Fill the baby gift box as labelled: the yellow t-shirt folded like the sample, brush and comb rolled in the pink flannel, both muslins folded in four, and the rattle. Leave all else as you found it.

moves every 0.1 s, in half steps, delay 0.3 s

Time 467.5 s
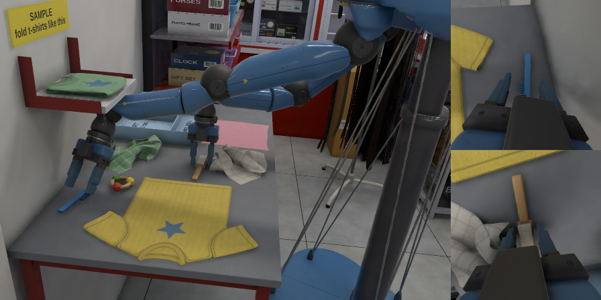C526 R487653544498598479401500512045e565598581 L408647484475579444409500541061e498574512

L501506501499506501500e514536502
L499504501499506501500e517528499
L501506501499506501500e514526499
L501506501497508500500e514526499
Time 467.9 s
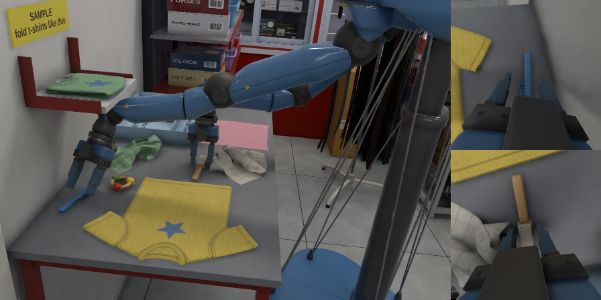C526 R487653543498598479401500512045e565598581 L408648484473578444410500544061e500579512

L499506501496508502500
L499506501497508503500
L500506503499508501500
L501506501497506500500
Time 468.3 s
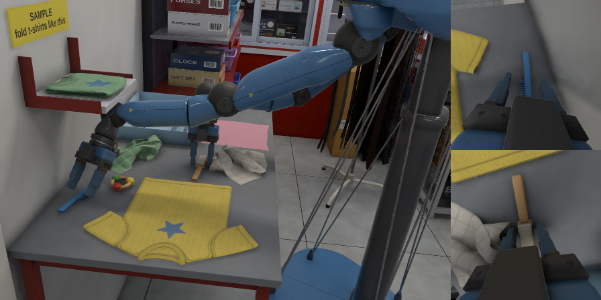C526 R488653543498598479401500512045e565598581 L408649484469577444413500549061e504585512

L500506500499504501500
L499504501499504501500
L500502500500504500500
L501500501500502500500
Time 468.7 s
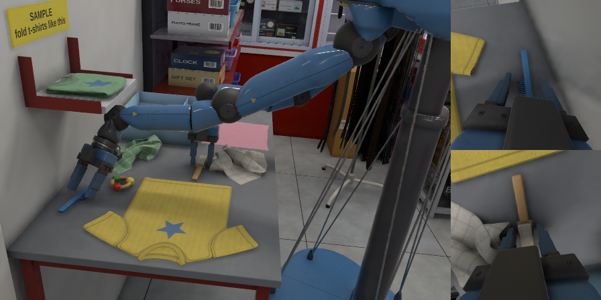C526 R487653543498598479401500512045e565598581 L408651484465576445415500553061e506590512

hold
hold
hold
L500502500500500500494
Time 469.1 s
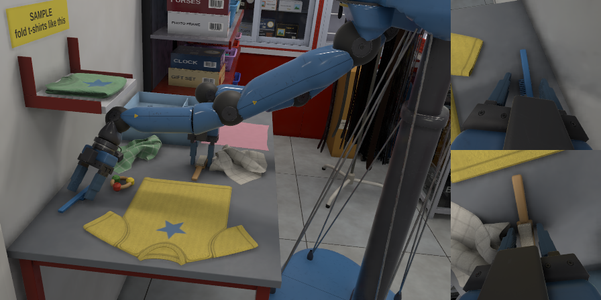C526 R487653543498598479401500512045e565598581 L408651485464576445416500555061e507591512

L500502500500500500489
L500502500
hold
R500498500500500500490 L500500500500500500490
hold
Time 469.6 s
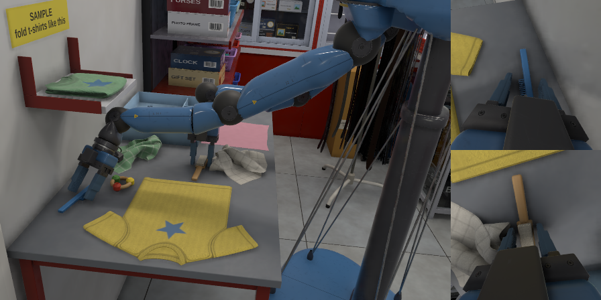C526 R487653543498598479401500512045e565598581 L408652485464576445416500555051e507591512

hold
hold
hold
hold
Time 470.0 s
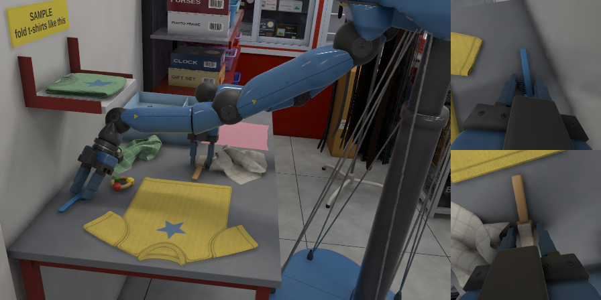C526 R487653543498598479401500512045e565598581 L408652485464576445416500555040e507591512

R501500501500500500491 L500498500500500500490
hold
hold
hold
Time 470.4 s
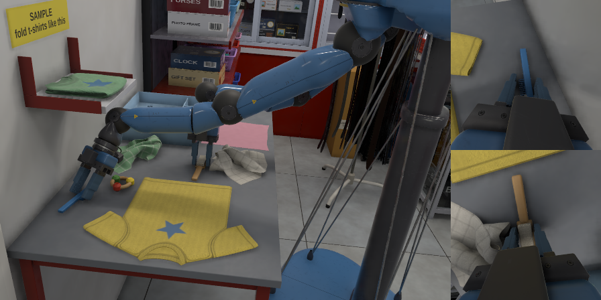C526 R487653543498598479401500512032e565598581 L408652485464576445416500555040e507591512

hold
hold
R501500499500500500490 L500500500500500500490
hold
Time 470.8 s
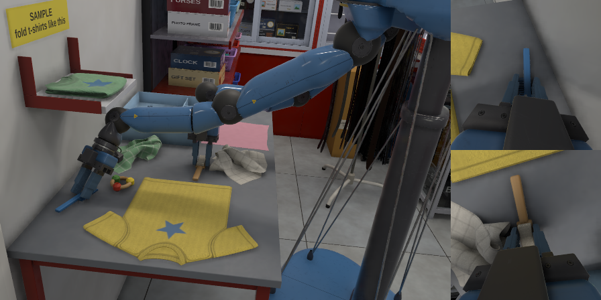C526 R488653544498598480401500512032e565598581 L408652485464576445416500555030e507590512

R500500500
hold
L503500500500500500490
L503500500500500500490
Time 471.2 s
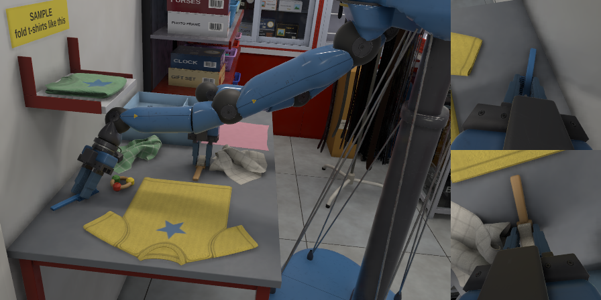C526 R488653544497598480401500512031e565598581 L408652485464576445416500555026e507590512

L500500500500500500490
hold
hold
hold
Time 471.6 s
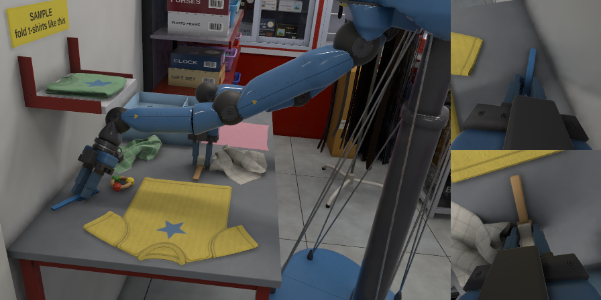C526 R488653544498598480401500512031e565598581 L408652485464576445416500555026e507591512

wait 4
R503500500
hold
hold
hold
R500494500 L500496500
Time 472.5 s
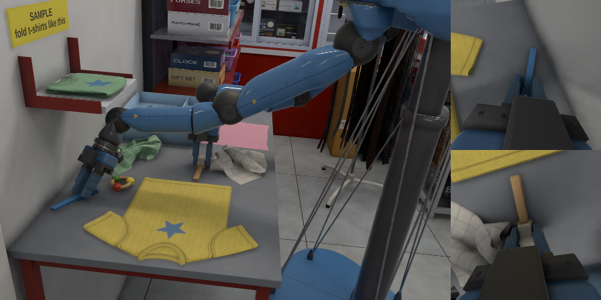C526 R488653544497598480401500512031e565598581 L408652485464576445416500555026e507591512

R500488500 L503490500
R500484500 L504484501
R501484501 L506484500
R501482501 L504484501
R500482500 L507488501
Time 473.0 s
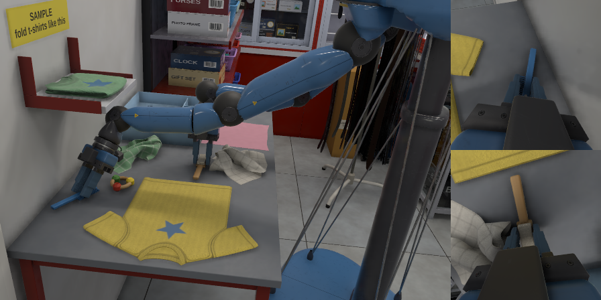C526 R488652544498598480401500512031e565598581 L408651485464576445416500555026e507592512

R500484500 L513492501
R501488499 L520494499
R500492500 L530492500
R500492500499500501500 L543492501
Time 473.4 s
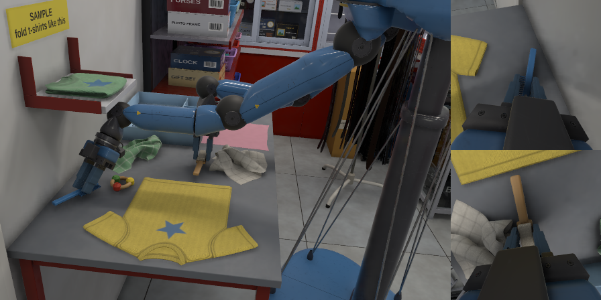C526 R488648544497598480401500512031e565598581 L409648485464576445416500555026e509594512

R500492503500500503500 L551494500
R502494504500502503500 L557496500
R502496504500502503500 L562496500
R500496506502500504500 L565496500
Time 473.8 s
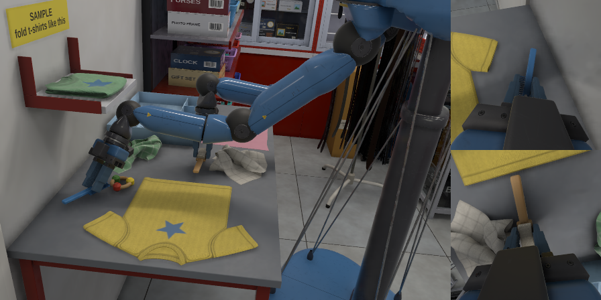C526 R488646544497598479401500512031e565598581 L417646485464576445416500555026e517603512

R499494507502500504500 L562498500
R500496506500502503500 L559498500
R499496504499502504500 L555498499
R499498504500500506500 L550498499
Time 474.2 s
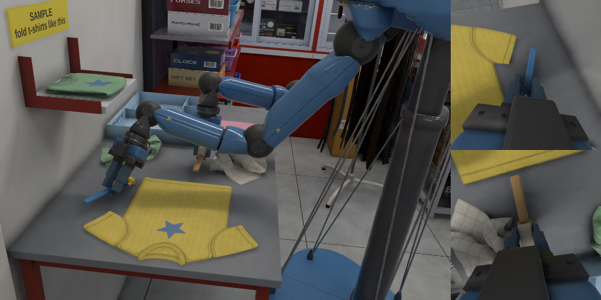C526 R488645545494598480401496513031e566600582 L432646485464576446417500555026e532616512

R500498506 L541498499
L530498500
L514498499
hold
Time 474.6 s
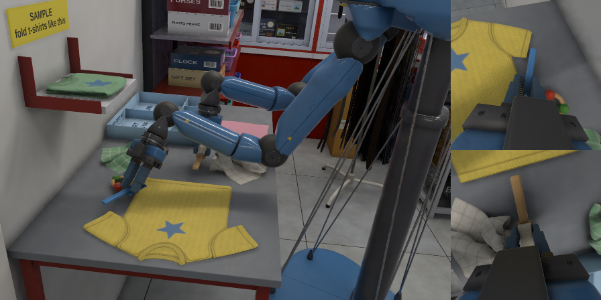C526 R488645546491598480401493514031e568602582 L443645485464576445416500555026e542622511

L500500500
hold
R500498500 L500498500
R500490500e500492500 L500490500e500492500
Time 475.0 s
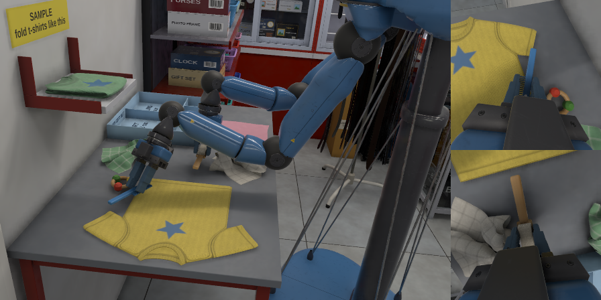C526 R488645546491598480401493514031e568602582 L445645485464576445416500555026e543623511

R500474500e503478500 L500476500e500476500
R500460500e501464499 L500460500e500464500
R503450500e500460500 L503448500e500460500
R503452500e500460500 L503452500e500460500
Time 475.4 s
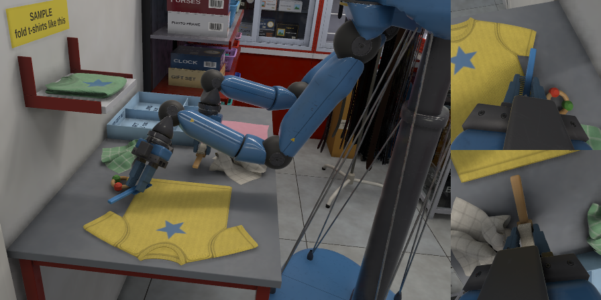C526 R487643546491598480401493514031e568601582 L445644485464576445416500555026e543622511

R500456500e500460500 L500458500e500460500
R500462500e500462500 L500462500e500460500
R500462500e501462501 L500462500e500460500
R500462500e503462500 L500460500e500460500
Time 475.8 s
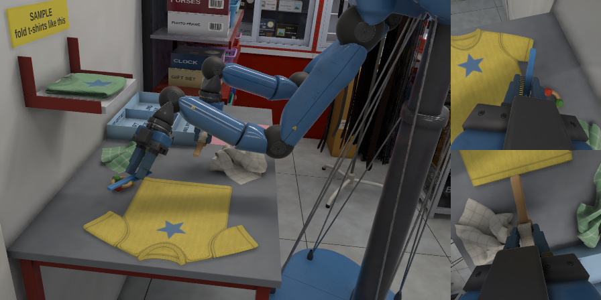C526 R488631546491598480401493514031e567590582 L445632485464576445416500555026e543611511

R500464500e503462500 L500464500e503462500
R500476500e503466500 L501476501e506464500
hold
L500498500
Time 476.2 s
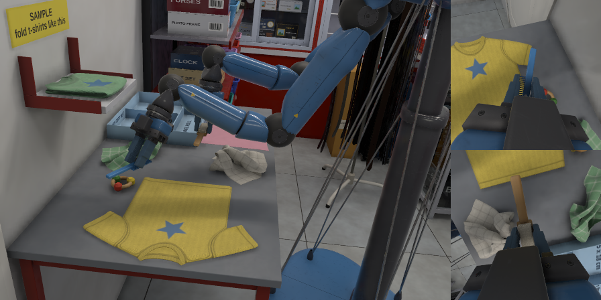C526 R487623546491598480401493514031e567581582 L445624485464576445416500555026e543603511

hold
R500496500
hold
R503498506 L503498503500502500500
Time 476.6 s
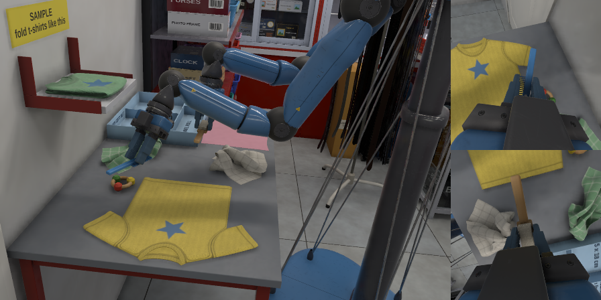C526 R488622546491598480401493514031e568579582 L445623485464576445416500555026e543600511

R508500524 L506498514500508500500
R515504543499500501500 L508500527500514500500
R520506556 L509502535499520499500
R521506563 L510500539500522497500
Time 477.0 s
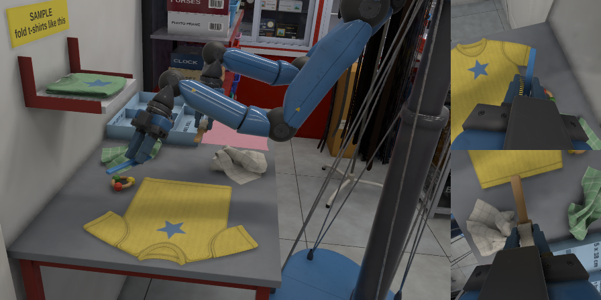C526 R488622547491598480401493514031e568579583 L446623486464576446417500556026e543600511

R523508567497498500500 L513502542501522499500
R525510571 L512502543501524499500
R526510578 L512502546500528497500
R528510585500500500500 L514502547500530497500
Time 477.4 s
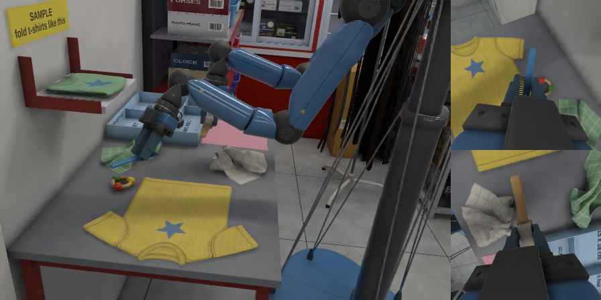C526 R492623560490597479401493514031e573586589 L448623494457576452426501568026e548603512

R528510588497500500500 L515504552503530497500
R528510591 L515502554503532497500
R530510592499498501500 L515502557500534497500
R531512593 L517504556500534497500
